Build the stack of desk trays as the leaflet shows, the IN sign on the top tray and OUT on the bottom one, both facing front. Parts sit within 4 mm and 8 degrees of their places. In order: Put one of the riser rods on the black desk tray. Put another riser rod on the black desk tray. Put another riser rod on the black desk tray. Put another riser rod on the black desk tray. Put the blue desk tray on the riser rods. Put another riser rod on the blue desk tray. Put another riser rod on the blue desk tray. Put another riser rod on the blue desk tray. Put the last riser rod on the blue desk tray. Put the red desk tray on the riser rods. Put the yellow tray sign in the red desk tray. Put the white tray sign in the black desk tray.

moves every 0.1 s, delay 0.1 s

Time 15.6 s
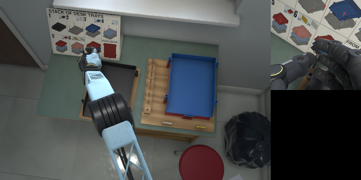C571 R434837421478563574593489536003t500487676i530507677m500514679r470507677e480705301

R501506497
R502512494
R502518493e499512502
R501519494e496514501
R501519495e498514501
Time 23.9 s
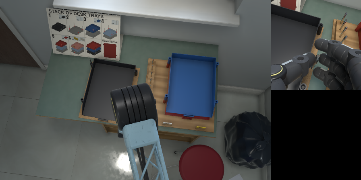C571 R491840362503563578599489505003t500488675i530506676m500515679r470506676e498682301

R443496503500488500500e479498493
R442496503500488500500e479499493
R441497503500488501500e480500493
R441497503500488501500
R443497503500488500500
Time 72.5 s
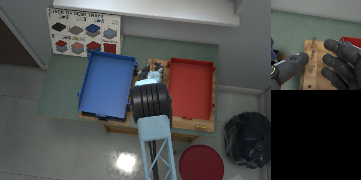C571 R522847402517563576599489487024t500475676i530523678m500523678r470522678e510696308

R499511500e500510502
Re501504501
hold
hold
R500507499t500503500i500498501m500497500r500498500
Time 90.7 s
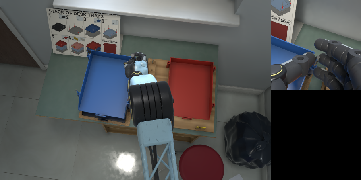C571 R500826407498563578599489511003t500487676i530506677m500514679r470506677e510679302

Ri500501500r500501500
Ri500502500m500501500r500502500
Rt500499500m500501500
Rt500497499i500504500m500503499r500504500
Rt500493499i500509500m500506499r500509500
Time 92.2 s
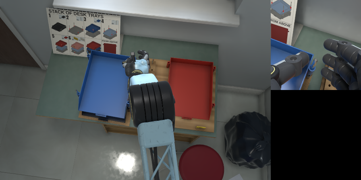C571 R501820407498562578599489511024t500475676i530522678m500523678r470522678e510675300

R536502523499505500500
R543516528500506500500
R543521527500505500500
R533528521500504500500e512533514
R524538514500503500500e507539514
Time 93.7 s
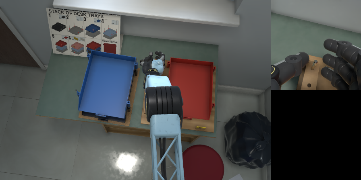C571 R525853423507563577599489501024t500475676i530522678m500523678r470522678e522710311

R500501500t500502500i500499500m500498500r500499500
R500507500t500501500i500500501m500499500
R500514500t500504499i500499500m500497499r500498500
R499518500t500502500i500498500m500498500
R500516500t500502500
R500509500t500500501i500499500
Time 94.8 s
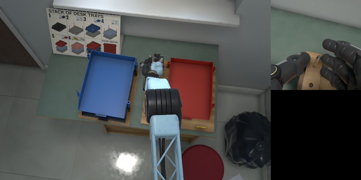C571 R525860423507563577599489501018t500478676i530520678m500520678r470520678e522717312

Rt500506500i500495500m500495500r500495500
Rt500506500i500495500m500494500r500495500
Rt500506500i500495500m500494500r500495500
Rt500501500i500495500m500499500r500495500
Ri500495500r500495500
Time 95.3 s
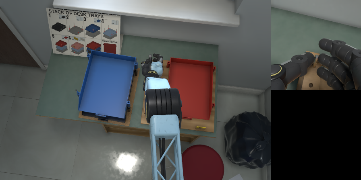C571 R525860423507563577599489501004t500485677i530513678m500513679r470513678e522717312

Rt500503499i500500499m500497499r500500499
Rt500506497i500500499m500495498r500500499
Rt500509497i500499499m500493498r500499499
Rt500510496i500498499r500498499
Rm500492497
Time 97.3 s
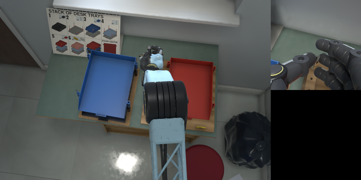C571 R520821413505563578599489503002t500488676i530508676m500514679r470508676e519677303

R475492450500496500500e490475487
R474491450499495500500e488476486
R475492449499495500500
R476491450500496500500
R476492450500496500500
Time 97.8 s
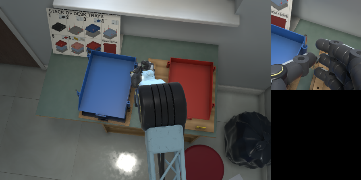C571 R507816388499563578599489511002t500488676i530508676m500514679r470508676e515664296

R475492450500496500500
R475492450500496500500e487483488
R477492453500496500500e486486489
R479492459500496500500e487487489
R485495469499497500500e491491492
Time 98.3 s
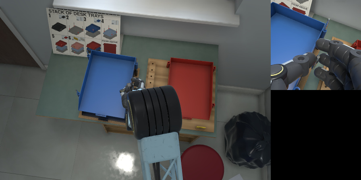C571 R495812363493563578598489518002t500488676i530508676m500514679r470508676e509655289

R490497480e494494495
R496499491e497498498
hold
Rt500505498
hold
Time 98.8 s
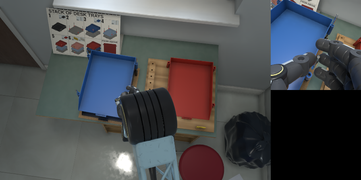C571 R490810353491563577597489520002t500488676i530508676m500514679r470508676e506652287

R500501499
R499506497
R498512495
R498517494
R499519494
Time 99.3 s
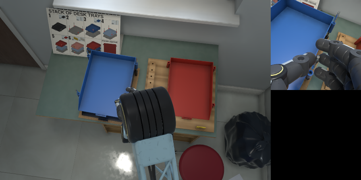C571 R490813352491563577597489520002t500488676i530508676m500514679r470508676e506654288

R500518495
R500515497
R500514498
R500514499
R500514500
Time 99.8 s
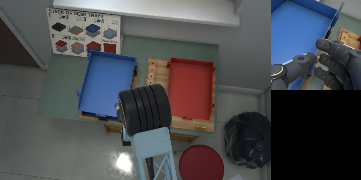C571 R489822350491563577597489520002t500488676i530508676m500514679r470508676e505663293

R500511500
R500507500
hold
hold
hold
Rt500503499m500494498
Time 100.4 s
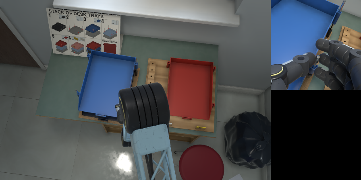C571 R489826351491563577597489520002t500488676i530508676m500514679r470508676e505667296

Rt500501500m500499500
Rt500499500i500501500m500501500r500501500
hold
Rt500499499i500502500m500501499r500502500
Rt500499499i500502500r500502500
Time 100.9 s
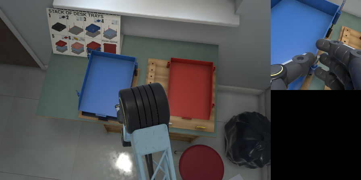C571 R489826351491563577597489520006t500487676i530509676m500516680r470508676e505667296

Rt500494499i500506500m500505499r500506500
Rt500490500i500510501m500507499r500510501
Rt500490500i500511501r500511501
Rm500503500
Ri500504501r500504501
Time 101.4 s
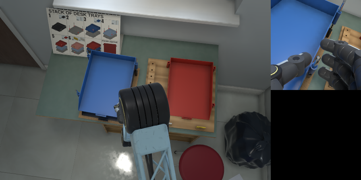C571 R489826351491563577597489520019t500479675i530518677m500522678r470518677e505667296

Ri500502501r500502501
R500495500t500497501i500503501m500502500r500503501e498496497
R500488500e499489493
R503477500t500498500i500502500e503478488
R509467502t500499500e510468483
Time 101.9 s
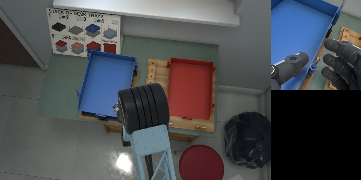C571 R489824351491563577597489520026t500474676i530523678m500524678r470523678e504665295

R522471507500501501500r500501500e518471486
R538490511499503501500
R550508514498504501500
R553516516498504502500
R553516515499504502500
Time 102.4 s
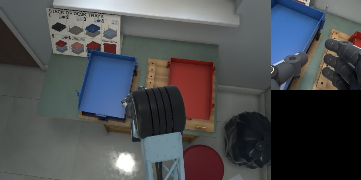C571 R503816354493564576598490517028t500473676i530524678m500525678r470524678e514657291

R553516514499504501500e536515510
R552517514498504501500e534515508
R551516515498504502500e535515507
R552516515499505502500
R553516514499504501500
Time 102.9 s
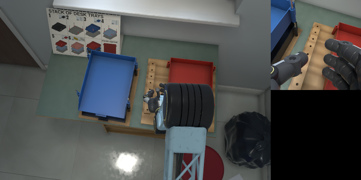C571 R530824362497566575599493510028t500473676i530524678m500525678r470524678e534664296

R552517514499504501500
R552516515498504501500
R552516514498504501500e534516501
R552515515499504501500e533517500
R551516514499505502500e534518499
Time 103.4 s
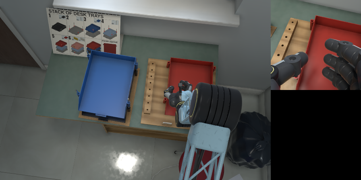C571 R557833370501568573600495503028t500473676i530524678m500525678r470524678e553673298

R552516515499505502500e535518497
R552516514498504501500e534519496
R552516515498504501500e534520495
R551516515499504501500e533522495
R552516515499504501500e533523494
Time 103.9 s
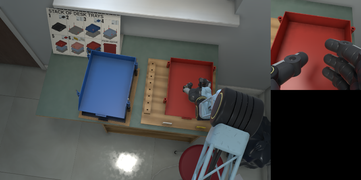C571 R583842377505570571600498495028t500473676i530524678m500525678r470524678e570683296

R550516513499504501500
R546514512499504501500
R536512510499503501500
R524511507
R512508503500501500500
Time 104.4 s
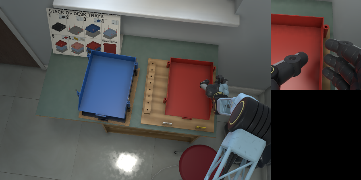C571 R607849384508572569599500489028t500473676i530524678m500525678r470524678e586694292

R504504501500501500500
hold
hold
hold
R499506500
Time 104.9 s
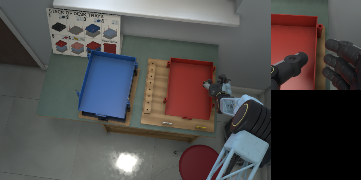C571 R611852385508572569599500488028t500473676i530524678m500525678r470524678e589697292

R499512500
R500521500
R500525500e497524507
R500528500
R499527500
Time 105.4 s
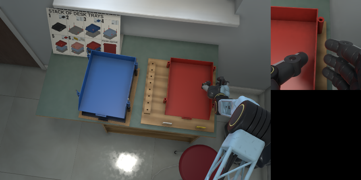C571 R611860385508572569599500488028t500473676i530524678m500525678r470524678e589704293

R500522500500501499500
R500515500
R499507500
R500502500500500500500
hold
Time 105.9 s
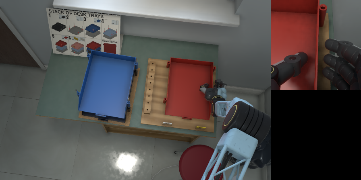C571 R610869385509572569599499487028t500473676i530524678m500525678r470524678e588713295

Rt500502500i500498500m500498500r500498500
Rt500505500i500495500m500495500r500494500
Rt500505500i500495500m500495500
Rt500505500i500495500m500495500r500494500
Rt500505500i500495500m500495500r500494500
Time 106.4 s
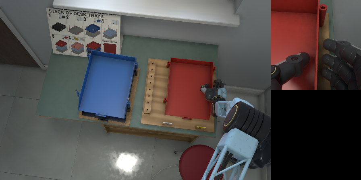C571 R611869385509572569599500487019t500477676i530520678m500521678r470519678e588713295

Rt500505500i500495500m500495500r500494500
Rt500505500i500495500m500495500r500494500
Rt500505500i500495500m500494500r500494500
Rt500505500i500495500m500494500r500494500
Rt500505500i500494500m500494500r500499500
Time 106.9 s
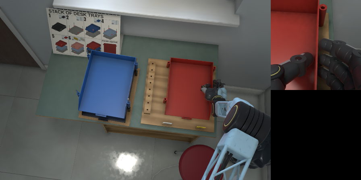C571 R611869385509572569599500487005t500484676i530513678m500513678r470512679e588713295

Rt500505500i500494500m500494500
R499500500500498503500t500501500i500499500m500499500r500497499
R500499500500497506500t500507496i500496497m500496497r500493497
R502498499500495508500t500515493i500492496m500492496r500490496
R502497499500494510500t500520490i500490495m500489495r500488495
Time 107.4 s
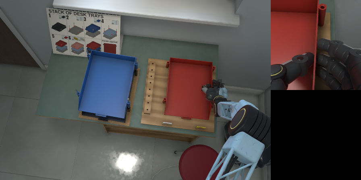C571 R610869385504572569599505490000t500487676i530509678m500510678r470510678e593714292

R502496500500494510500i500491496
R502496500501495508500r500488495e544518464
R502495500501496506500i500492497
R500496500501497506500r500487495e531517470
R501496500501497506500e528519472
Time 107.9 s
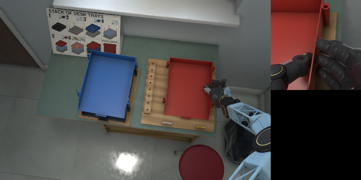C571 R611868385489572568599517498000t500487676i530508677m500509678r470510678e613720277

R502497499501497506500
R503496501501497507500
R502496500501497508500e500502501
R501496499501496509500i500494498e492497510
R501495499501496508500
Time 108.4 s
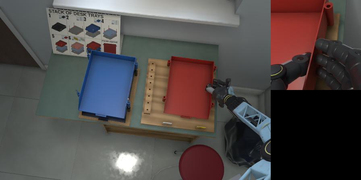C571 R612867386479570568596526503000t500486676i530507677m500509678r470510679e620726269

R501490500500496508500
R498485499500496508500
R494476499
R488469499e502473496
R479462499t500521489i500496498m500491496e505466491
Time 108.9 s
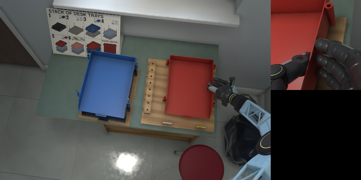C571 R610859385468567567593535509000t500486677i530507677m500509678r470511679e616720274

R472458499500501502500e504463491
R469456499e500461493
R469456498e499462492
R469456498e499464491
R469456498
